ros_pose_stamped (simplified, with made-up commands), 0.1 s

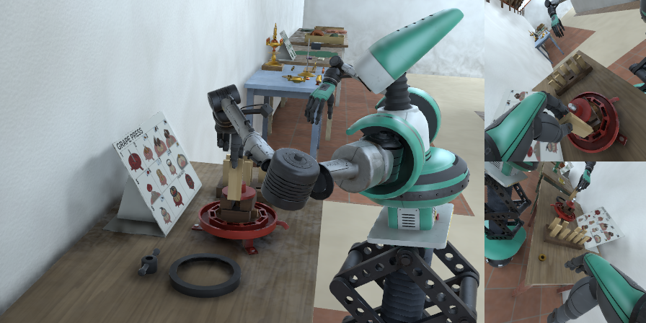R 408 -564 210, 0 -1 -100, 26 97 -1, 95, tips 15 -9 124, 21 100 126, 4 102 125, -13 103 121, -28 102 104. L 432 182 243, 1 -1 -100, -26 97 -1, 7, tips 16 -41 124, 23 -64 127, 4 -63 126, -10 -40 67, -22 -39 60. Base. Camera -129 1407 697, 38 -87 -32, -91 -42 4
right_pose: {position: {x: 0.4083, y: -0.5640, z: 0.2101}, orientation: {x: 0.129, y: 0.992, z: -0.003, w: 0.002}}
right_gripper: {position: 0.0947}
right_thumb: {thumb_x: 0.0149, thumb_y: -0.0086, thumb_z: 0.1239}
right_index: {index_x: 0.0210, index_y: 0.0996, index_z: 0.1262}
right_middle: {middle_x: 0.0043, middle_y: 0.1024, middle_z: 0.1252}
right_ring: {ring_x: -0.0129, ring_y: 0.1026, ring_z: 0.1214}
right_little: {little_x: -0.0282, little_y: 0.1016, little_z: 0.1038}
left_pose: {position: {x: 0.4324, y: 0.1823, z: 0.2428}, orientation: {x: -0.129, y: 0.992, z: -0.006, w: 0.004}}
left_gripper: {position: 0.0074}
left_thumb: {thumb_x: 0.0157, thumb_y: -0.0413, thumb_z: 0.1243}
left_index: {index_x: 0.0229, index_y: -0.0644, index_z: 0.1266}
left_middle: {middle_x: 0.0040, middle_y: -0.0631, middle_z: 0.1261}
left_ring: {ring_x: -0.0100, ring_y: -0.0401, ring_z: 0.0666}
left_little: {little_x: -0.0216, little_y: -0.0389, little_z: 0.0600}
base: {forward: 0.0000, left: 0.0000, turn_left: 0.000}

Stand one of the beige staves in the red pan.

right_pose: {position: {x: 0.4084, y: -0.5642, z: 0.2100}, orientation: {x: 0.129, y: 0.992, z: -0.003, w: 0.003}}
right_gripper: {position: 0.0948}
right_thumb: {thumb_x: 0.0148, thumb_y: -0.0087, thumb_z: 0.1239}
right_index: {index_x: 0.0209, index_y: 0.1024, index_z: 0.1255}
right_ring: {ring_x: -0.0129, ring_y: 0.1027, ring_z: 0.1214}
right_little: {little_x: -0.0281, little_y: 0.1018, little_z: 0.1039}
left_pose: {position: {x: 0.4310, y: 0.1874, z: 0.2001}, orientation: {x: -0.130, y: 0.991, z: -0.001, w: 0.004}}
left_gripper: {position: 0.0000}
left_thumb: {thumb_x: 0.0148, thumb_y: -0.0525, thumb_z: 0.1203}
left_index: {index_x: 0.0226, index_y: -0.0604, index_z: 0.1257}
left_middle: {middle_x: 0.0037, middle_y: -0.0571, middle_z: 0.1240}
left_ring: {ring_x: -0.0100, ring_y: -0.0409, ring_z: 0.0662}
left_little: {little_x: -0.0214, little_y: -0.0389, little_z: 0.0600}
